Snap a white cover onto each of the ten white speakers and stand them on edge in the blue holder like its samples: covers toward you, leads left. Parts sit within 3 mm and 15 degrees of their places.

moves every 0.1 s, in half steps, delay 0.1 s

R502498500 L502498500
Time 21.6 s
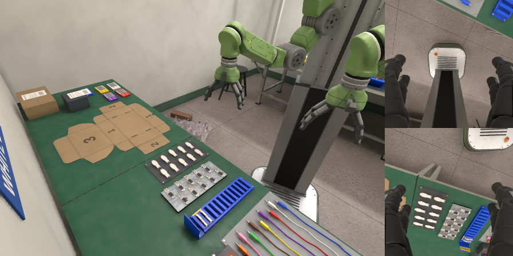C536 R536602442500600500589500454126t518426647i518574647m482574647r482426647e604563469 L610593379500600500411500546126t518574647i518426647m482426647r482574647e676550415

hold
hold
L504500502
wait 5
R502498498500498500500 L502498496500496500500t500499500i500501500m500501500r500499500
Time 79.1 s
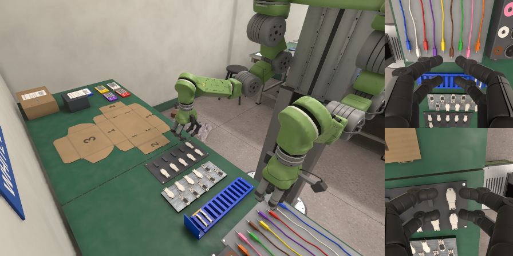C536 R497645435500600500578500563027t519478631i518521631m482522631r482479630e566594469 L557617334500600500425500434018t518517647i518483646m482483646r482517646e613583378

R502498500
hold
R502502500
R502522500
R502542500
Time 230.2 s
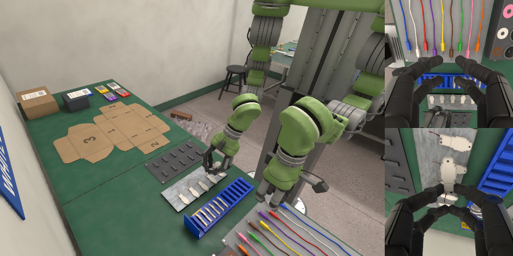C536 R522637376461590481579522444009t519488646i518513646m482505643r482493643e570605457 L557617333500600501425500434017t519517647i518483646m482483646r482517647e613582378

R522496458493420552500 L481490524
R522496458494426558500 L458482547498500498500
R520498458495436568500 L435474566499500494500
R518500458492446578500 L418470574499500490500
R518502456489452583500 L410470575500502486500
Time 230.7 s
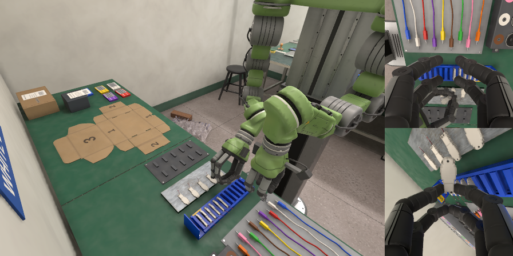C536 R527635363447565445577564501009t519488646i518513646m482505643r482493643e575612471 L549614342502600500425502434017t519517647i518483646m482483646r482517647e609578380

R520502458489454581500 L406476572500502484500
R517502466491460567500 L402488568499502480500
R513502476494470550500 L403508562499500478500
R506502487496484528500 L417544552499502480500
Re500502500 L437574536500502484500e416522507
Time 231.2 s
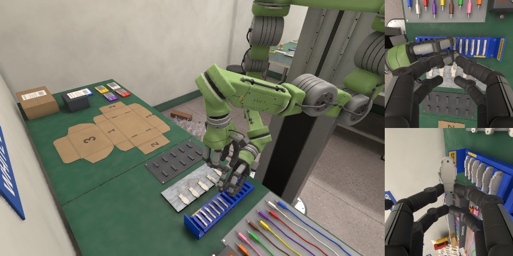C536 R531634353444523421520597514009t519488646i518513646m482505643r482493643e576617479 L524610359520598499426515434017t519517647i518483646m482483646r482517647e584563382

Re500498498 L465580518499500492500e451534504
L489564507
L502538500500500502500
R504498501
hold
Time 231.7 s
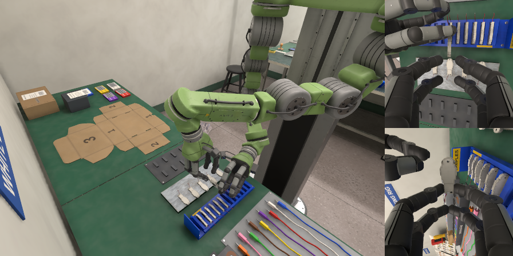C536 R531634352445520419515598514009t519488646i518513646m482505643r482493643e576617479 L515627365529596499427521435017t519517647i518483646m482483646r482517647e572569383

hold
L502500500
hold
hold
L510514501500502502500
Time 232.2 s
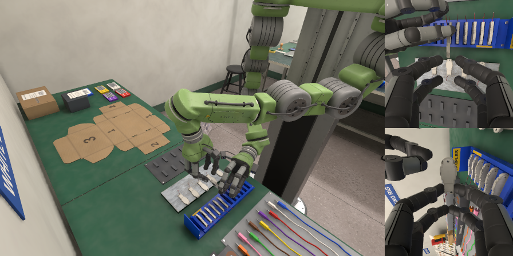C536 R531634352445520419516598514009t519488646i518513646m482505643r482493643e576617479 L514627364529596499427521435017t519517647i518483646m482483646r482517647e572569383

L514528502502504502500
L516528502502506500500
L512520502
L508514501500502502500e506506501
Re500498498 L504506501t500496499i500502500m500502500r500497500e504496501
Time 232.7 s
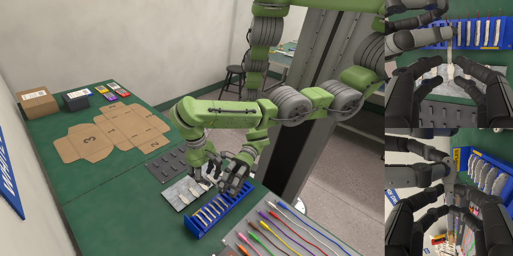C536 R531634352445521419516598514009t519488646i518513646m482505643r482493643e576617479 L517633365528596499425521438017t519517647i518483646m482483646r482517647e575574384

L504500501t500494499i500505500m500504500r500495500
L504500501t500494500
Lt500496500i500505500m500504500r500495500
Lt500496500i500505500m500504500r500495500
Lt500495500i500505500m500504500r500495500
